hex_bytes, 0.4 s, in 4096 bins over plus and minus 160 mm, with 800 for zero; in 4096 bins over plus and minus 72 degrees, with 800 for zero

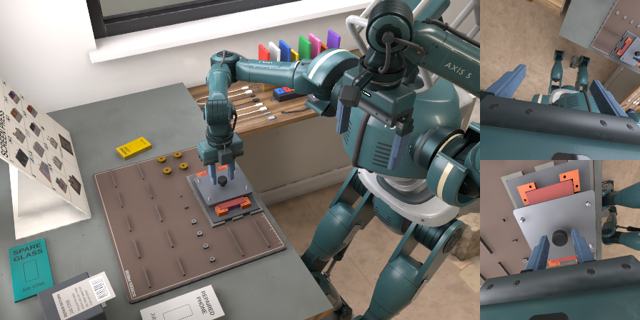R -62 863 976, 1 100 0, 92 0 39, 39. L 207 500 647, 0 100 0, -56 0 83, 110. Base. Camera 936, -1 64 77, 100 2 0

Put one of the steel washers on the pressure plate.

8057FC774800800800A58800800800800800800000800800800
